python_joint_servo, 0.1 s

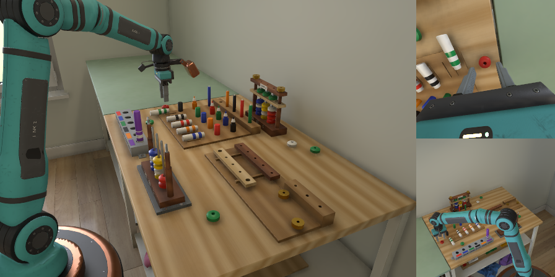R joints -29 14 98 0 68 40, 689 341 815, 0 -1 -100, 20 98 -1, 46. Base. Camera 135 -838 1258, 49 74 -45, 83 -56 -1
arm.servo_j([-0.498, 0.243, 1.712, -0.005, 1.188, 0.705])
arm.gripper.move(0.046)
base.move(0.000, 0.000, 0.000)

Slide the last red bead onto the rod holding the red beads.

arm.servo_j([-0.498, 0.245, 1.720, -0.003, 1.174, 0.704])
